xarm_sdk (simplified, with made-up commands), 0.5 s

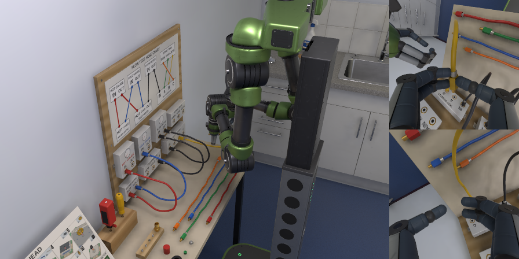R 334 -275 997, 31 10 -94, 31 93 21, 24, tips 0 -21 130, 12 20 131, -12 20 131. L 321 -134 1049, 18 -56 -81, -16 80 -58, 6, tips 0 11 125, 12 -12 131, -12 -13 131. Base. Camera -260 1354 2106, 36 -76 -54, -91 -42 -1
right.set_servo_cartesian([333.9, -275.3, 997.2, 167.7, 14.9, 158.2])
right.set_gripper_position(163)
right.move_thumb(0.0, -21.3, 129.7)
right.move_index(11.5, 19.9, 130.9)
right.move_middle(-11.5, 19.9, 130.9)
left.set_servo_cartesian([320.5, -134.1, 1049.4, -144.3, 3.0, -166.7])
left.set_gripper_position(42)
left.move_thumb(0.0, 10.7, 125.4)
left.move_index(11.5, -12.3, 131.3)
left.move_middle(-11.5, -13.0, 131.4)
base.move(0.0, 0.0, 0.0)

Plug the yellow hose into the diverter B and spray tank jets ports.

right.set_servo_cartesian([272.9, -270.4, 963.5, 166.0, 12.7, 143.4])
right.set_gripper_position(161)
right.move_thumb(0.0, -21.6, 129.9)
right.move_index(11.5, 19.7, 130.8)
right.move_middle(-11.5, 20.3, 131.3)
left.set_servo_cartesian([440.0, -199.7, 1055.4, -152.6, 9.7, -176.6])
left.set_gripper_position(0)
left.move_thumb(0.0, -3.8, 115.9)
left.move_index(11.5, 4.1, 120.7)
left.move_middle(-11.5, 3.6, 120.9)
base.move(0.1, 0.0, 0.0)
